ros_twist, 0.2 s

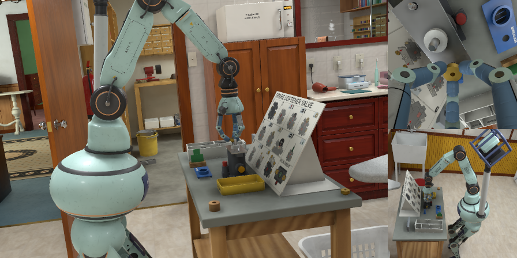R 393 -4 130, 0 0 -100, -50 87 0, 20, tips 0 -17 147, 16 9 146, -16 10 146. Base. Camera 99 -1384 449, 11 97 -19, 99 -13 -9

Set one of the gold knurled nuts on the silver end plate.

twist: {linear: {x: -0.002, y: -0.005, z: -0.028}, angular: {x: 0.00, y: 0.00, z: 0.00}}
gripper: {position: 0.005}
thumb: {thumb_x: 0.000, thumb_y: 0.000, thumb_z: 0.000}
index: {index_x: 0.000, index_y: 0.000, index_z: 0.000}
middle: {middle_x: 0.000, middle_y: 0.000, middle_z: 0.000}
cmd_vel: {linear: {x: 0.000, y: 0.000}, angular: {z: 0.00}}
